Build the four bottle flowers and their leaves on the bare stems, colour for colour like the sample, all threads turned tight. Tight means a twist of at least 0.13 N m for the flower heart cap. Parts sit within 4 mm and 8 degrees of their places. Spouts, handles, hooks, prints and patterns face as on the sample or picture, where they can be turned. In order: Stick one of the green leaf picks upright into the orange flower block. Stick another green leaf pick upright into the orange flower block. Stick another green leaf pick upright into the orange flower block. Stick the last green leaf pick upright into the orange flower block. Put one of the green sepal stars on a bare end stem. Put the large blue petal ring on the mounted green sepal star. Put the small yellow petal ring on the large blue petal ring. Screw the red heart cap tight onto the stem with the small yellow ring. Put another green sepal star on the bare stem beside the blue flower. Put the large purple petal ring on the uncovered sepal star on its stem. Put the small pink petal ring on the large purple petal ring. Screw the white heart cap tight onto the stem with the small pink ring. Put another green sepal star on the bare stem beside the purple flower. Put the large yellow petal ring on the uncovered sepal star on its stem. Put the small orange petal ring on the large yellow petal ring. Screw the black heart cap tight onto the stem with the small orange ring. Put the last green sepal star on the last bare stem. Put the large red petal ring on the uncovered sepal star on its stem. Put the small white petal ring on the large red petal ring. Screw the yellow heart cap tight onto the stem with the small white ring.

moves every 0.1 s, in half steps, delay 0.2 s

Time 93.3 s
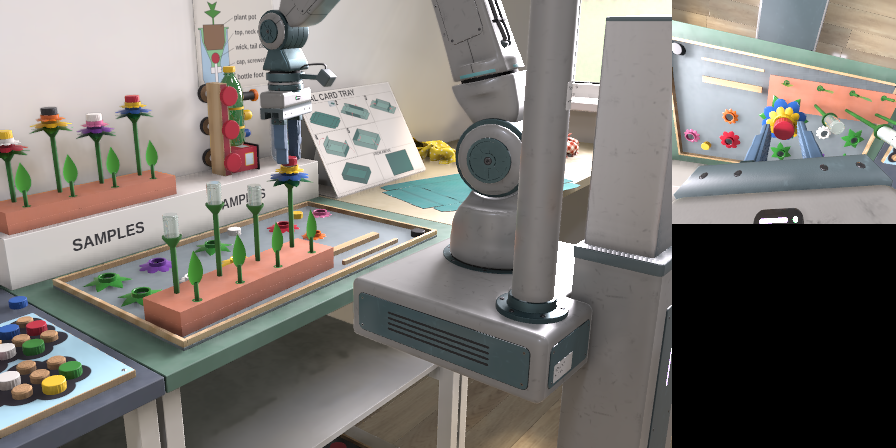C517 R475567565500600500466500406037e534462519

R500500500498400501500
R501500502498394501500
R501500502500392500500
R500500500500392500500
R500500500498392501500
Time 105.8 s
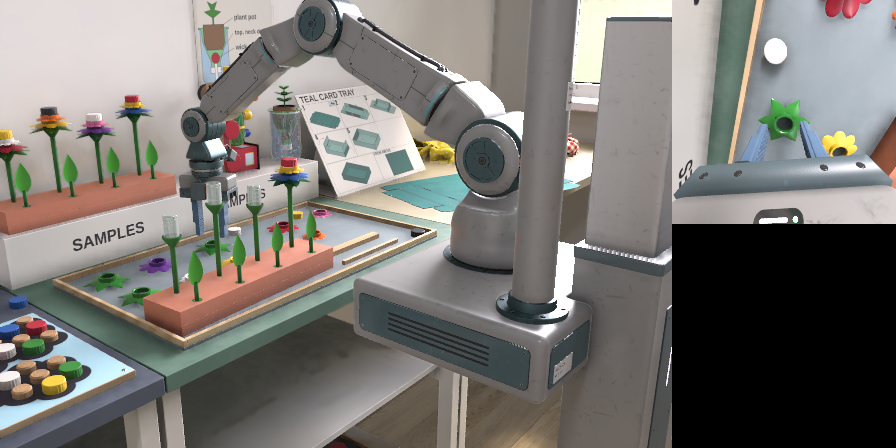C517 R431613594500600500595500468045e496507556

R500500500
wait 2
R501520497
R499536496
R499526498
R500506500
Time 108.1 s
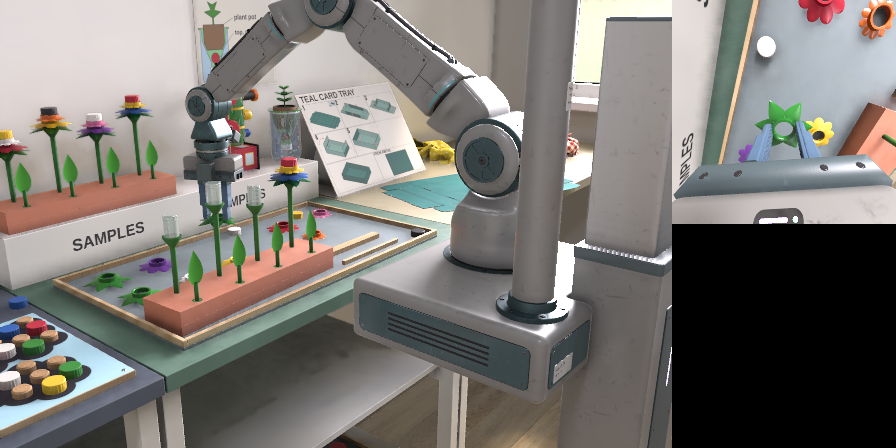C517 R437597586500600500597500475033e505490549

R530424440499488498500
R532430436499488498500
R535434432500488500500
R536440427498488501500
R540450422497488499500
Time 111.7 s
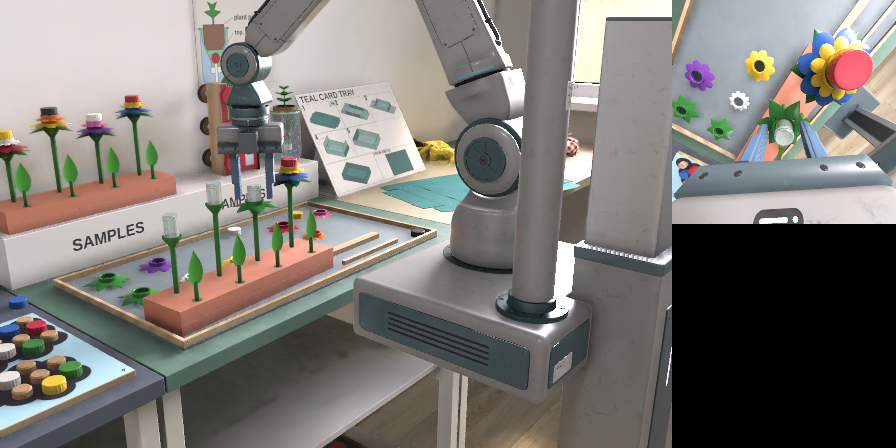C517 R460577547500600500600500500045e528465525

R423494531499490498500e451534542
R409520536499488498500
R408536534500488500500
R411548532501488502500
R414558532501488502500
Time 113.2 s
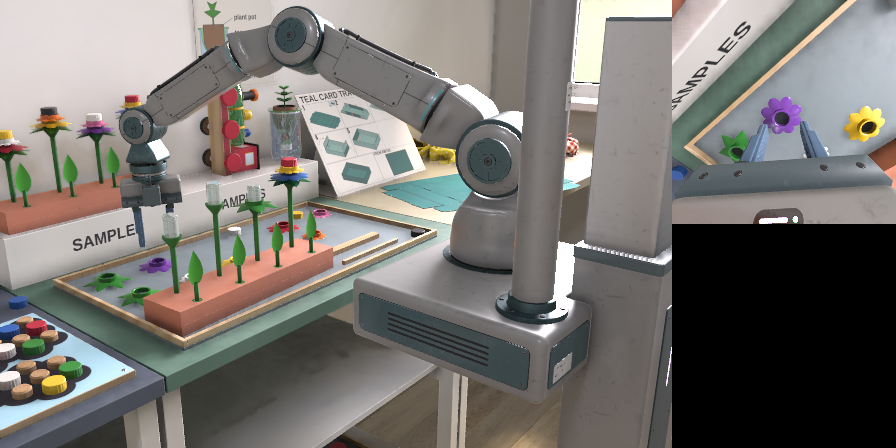C517 R408610569501600500596499526045e484515546

R500506500
hold
R500500500
hold
hold
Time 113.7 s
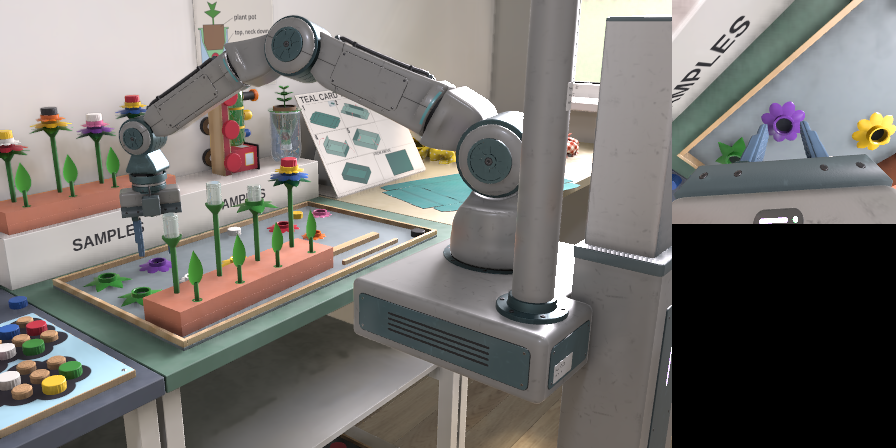C517 R408613569501600500596499527045e484516546

R501520497
R501536494499498503500
R499526496
R500506500
hold
R500500500500500500486
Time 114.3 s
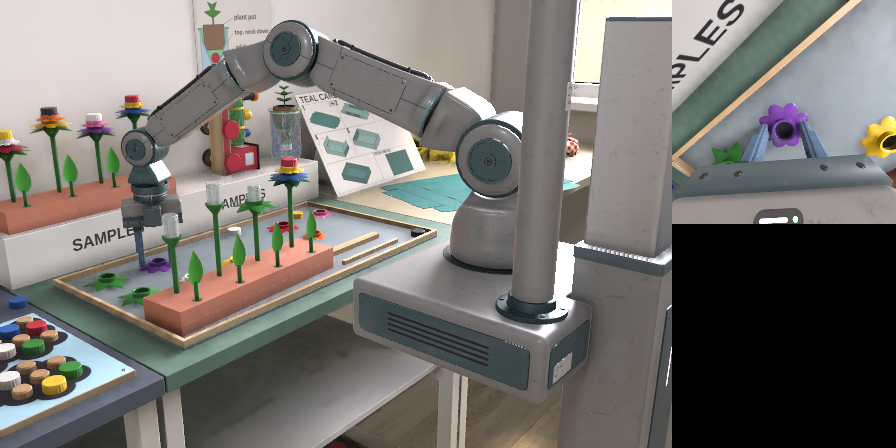C517 R408618568499600500596501527045e483518547

hold
hold
hold
R500498500
R502486499
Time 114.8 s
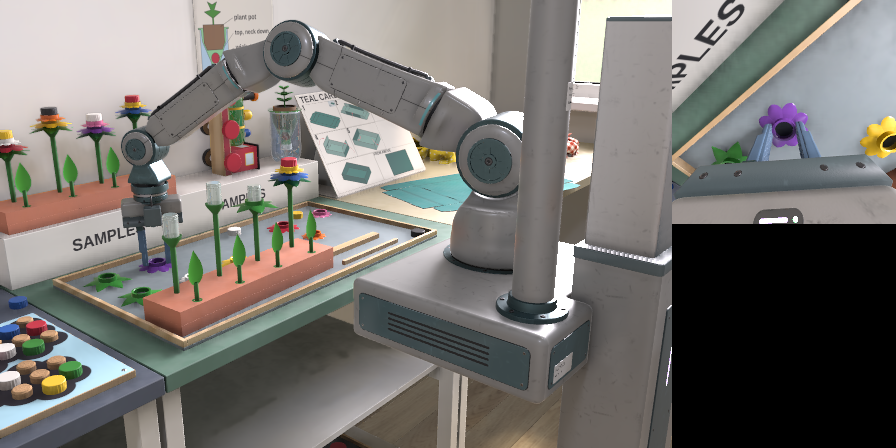C517 R408618568499600500596501527033e483518547

R505468497e512478504
R518450488500494500500
R536438479500486500500
R550428474500480500500
R559424473499478498500
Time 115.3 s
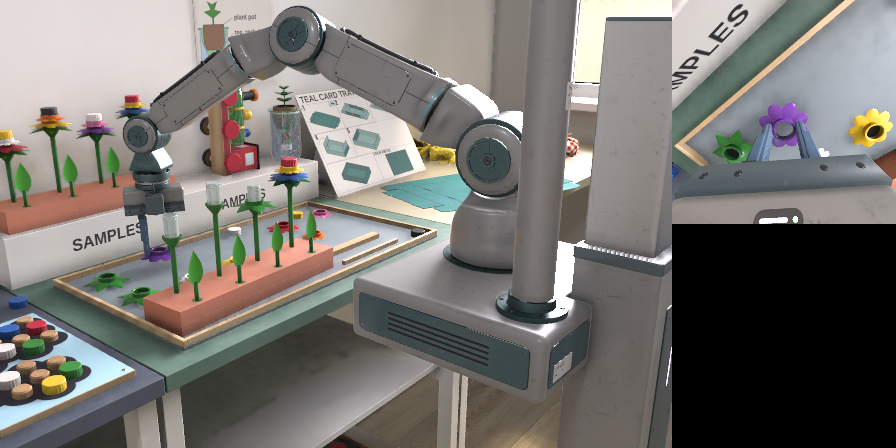C517 R413606565499600500594501534033e488508546

R563422476499478498500
R563422476500478500500
R564424477500478500500
R567426478499478498500
R571428480499478498500
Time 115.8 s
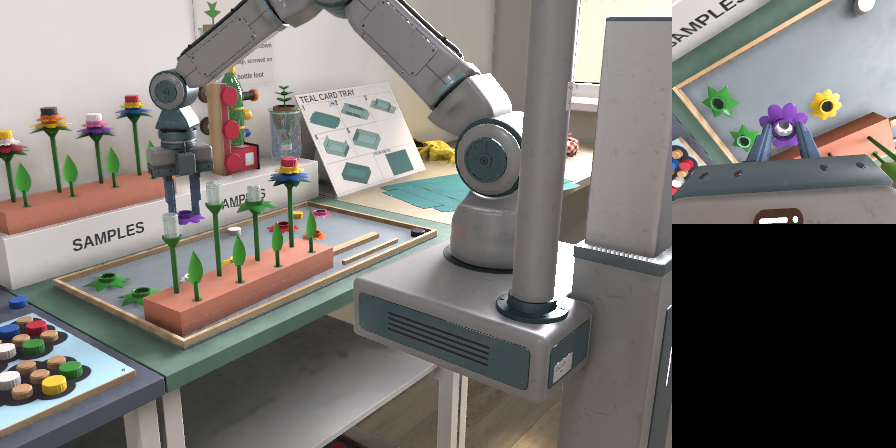C517 R429587559499600500586501551033e505485542

R572430479499478498500
R575436475499478498500
R579446470499478498500
R578466466499478498500e571456466
R573486465499480498500
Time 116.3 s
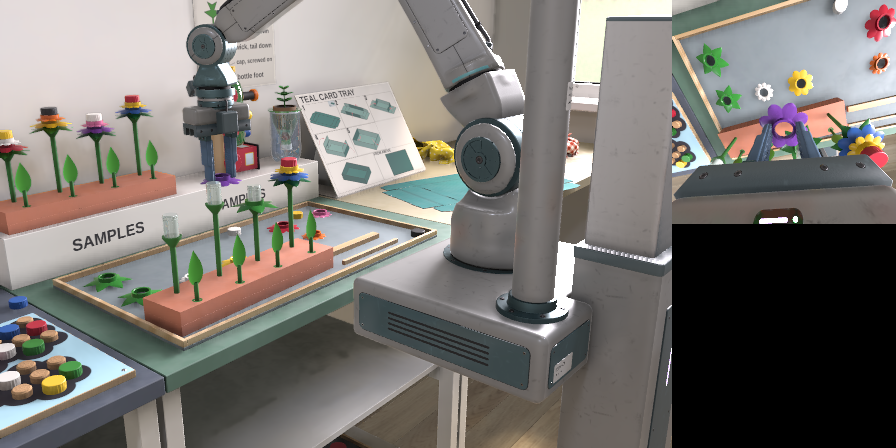C517 R451568551499600500572500570033e525469533

R549506476499488498500
R522518486500494500500
R506520494
R502512499
R500506500
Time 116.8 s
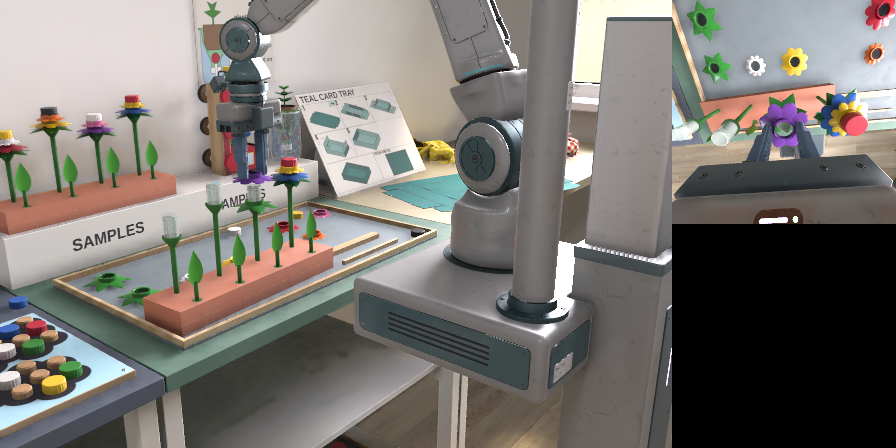C517 R460570546499600500565500576033e533464529

R500504500
hold
hold
hold
R501508502
R501516502
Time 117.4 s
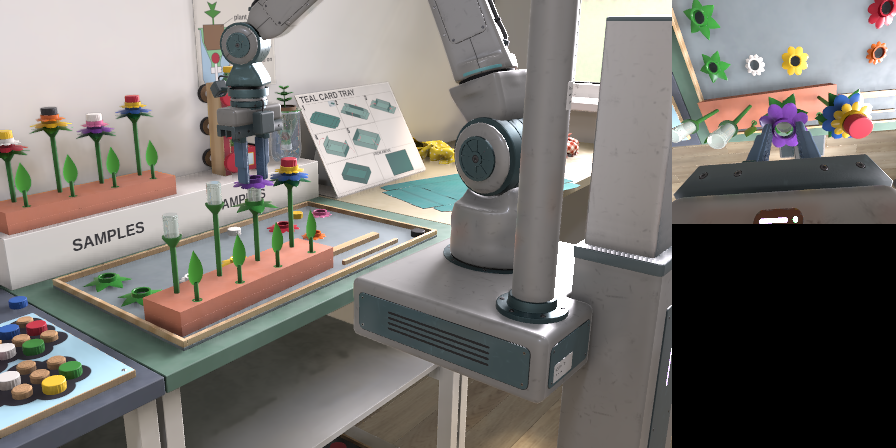C517 R460571546500600500566500576033e532465529

R500522500499500498500
R500526500
R500530500
R500528500
R500516500
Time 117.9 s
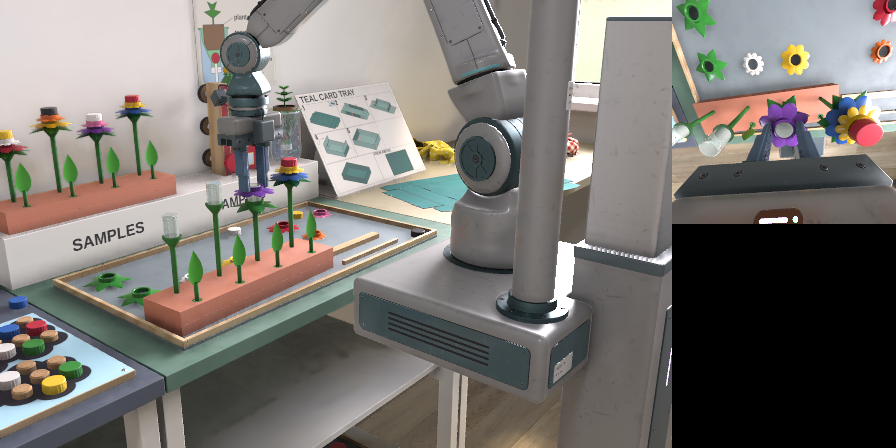C517 R460577546500600500565500576033e529467532

hold
R500502500500500500497
hold
hold
hold
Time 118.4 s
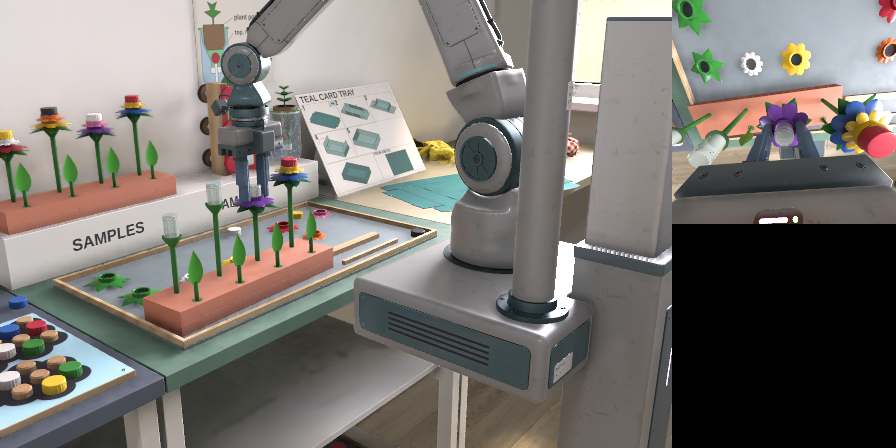C517 R460580546500600500566500575033e528467533

hold
R500502500500500500512
hold
hold
hold
R500492500
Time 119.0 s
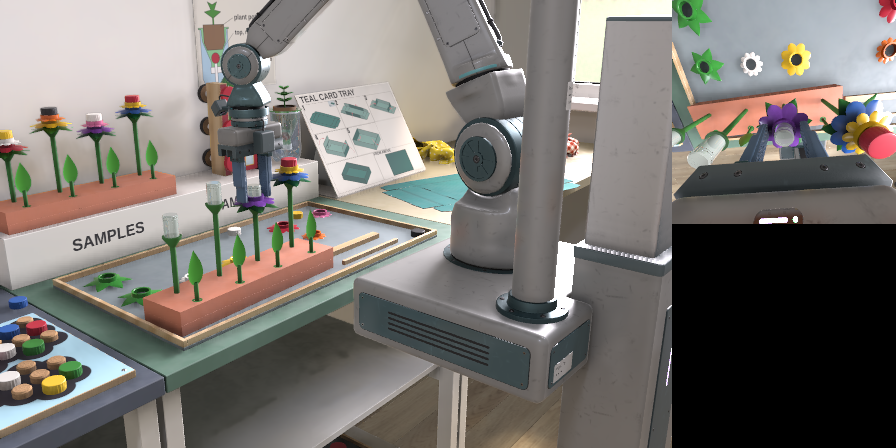C517 R460580547500600500566500575045e528467533

R500474500
R498458508
R492448524
R489456553
R494474583
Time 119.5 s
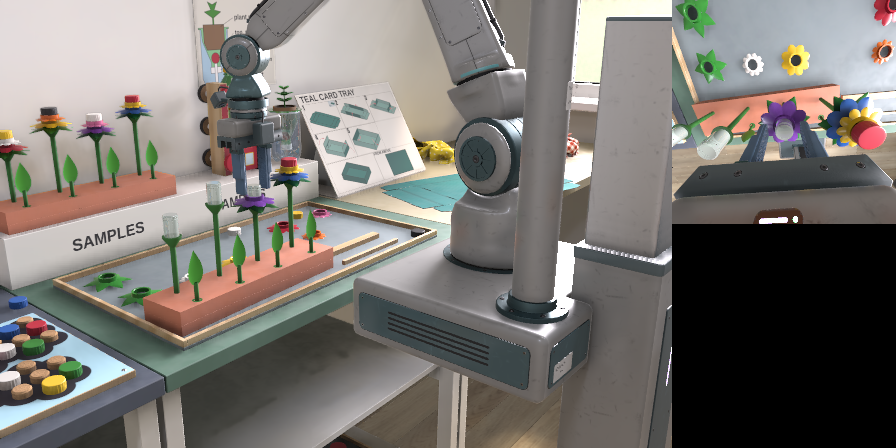C517 R460573548500600500566500576045e531465531

R504496602500498500500
R514510606
R519518602
R522522600e504526557
R527526600500498500500e507530558
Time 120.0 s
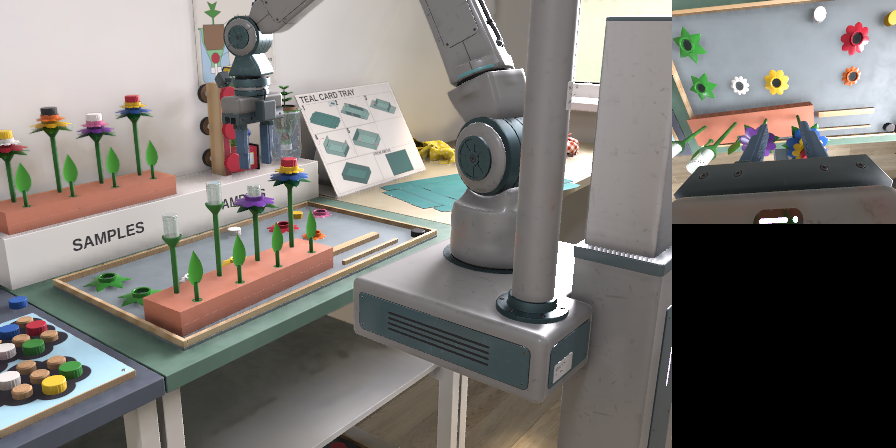C517 R461570572500600500565500576045e531470541

R529530600
R528532598
R528534598
R529536596
R531538595
